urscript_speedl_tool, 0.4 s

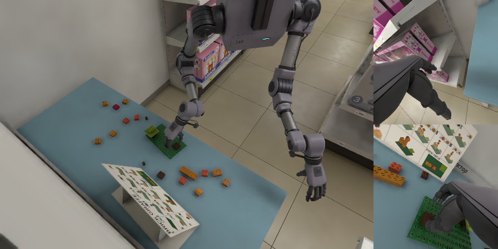R -105 1063 698, -1 100 -2, -79 -2 -61, 53, tips 15 13 124, 24 80 125, 5 81 125, -11 41 64, -27 38 58. L 491 1018 425, 0 100 0, -14 0 99, 96, tips 15 12 123, 26 -105 124, 5 -106 125, -16 -106 122, -40 -102 103. Base. Camera 1121, -3 79 61, 100 4 0

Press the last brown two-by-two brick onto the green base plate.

speedl(in_tool([0.065, 0.114, 0.003, -0.01, -0.03, 0.94]), a=5) # right
rq_move(113) # right
set_thumb([0.000, 0.000, 0.000]) # right
set_index([0.000, 0.000, 0.000]) # right
set_middle([0.000, 0.000, 0.000]) # right
set_ring([0.000, 0.000, 0.000]) # right
set_little([0.000, -0.001, 0.004]) # right
speedl(in_tool([0.000, 0.000, 0.000, 0.00, 0.00, 0.00]), a=5) # left
rq_move(0) # left
set_thumb([0.000, 0.000, 0.000]) # left
set_index([0.000, 0.000, 0.000]) # left
set_middle([0.000, 0.000, 0.000]) # left
set_ring([0.000, 0.000, 0.000]) # left
set_little([0.000, 0.000, 0.000]) # left
set_base([0.000, 0.000, 0.000])
